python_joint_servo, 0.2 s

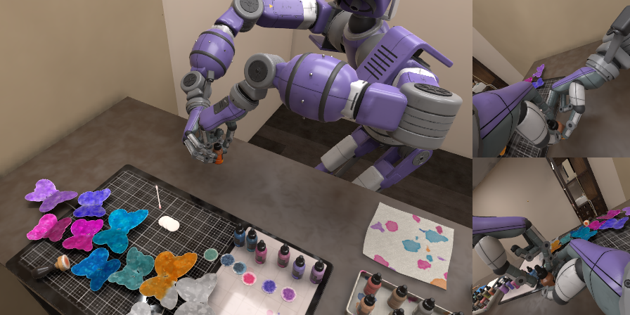R joints 134 3 -131 67 -136 -32 -40, 556 209 103, -50 77 -39, 84 54 0, 18, tips 15 30 124, 24 63 125, 6 64 125, -10 43 56. L joints -28 122 68 110 82 -62 48, 553 211 134, -1 -3 -100, -99 13 1, 12, tips 14 -28 125, 15 -66 125, 6 -43 73, -10 -40 65. Torso joints 374. Camera 654 823 659, -17 -71 -68, -97 24 0
right.servo_j([2.341, 0.054, -2.283, 1.168, -2.372, -0.565, -0.699])
right.gripper.move(0.018)
right.move_thumb(0.015, 0.030, 0.124)
right.move_index(0.024, 0.063, 0.125)
right.move_middle(0.006, 0.064, 0.125)
right.move_ring(-0.010, 0.043, 0.056)
left.servo_j([-0.493, 2.131, 1.187, 1.917, 1.426, -1.080, 0.845])
left.gripper.move(0.012)
left.move_thumb(0.014, -0.028, 0.125)
left.move_index(0.015, -0.066, 0.125)
left.move_middle(0.006, -0.043, 0.073)
left.move_ring(-0.010, -0.040, 0.065)
torso.move(0.374)

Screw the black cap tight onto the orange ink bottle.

right.servo_j([2.343, 0.055, -2.283, 1.169, -2.372, -0.565, -0.698])
right.gripper.move(0.003)
right.move_thumb(0.018, 0.056, 0.114)
right.move_index(0.022, 0.050, 0.121)
right.move_middle(0.006, 0.052, 0.120)
left.servo_j([-0.460, 2.258, 1.153, 1.942, 1.297, -1.331, 1.418])
left.gripper.move(0.011)
left.move_thumb(0.015, -0.029, 0.124)
left.move_index(0.016, -0.065, 0.125)
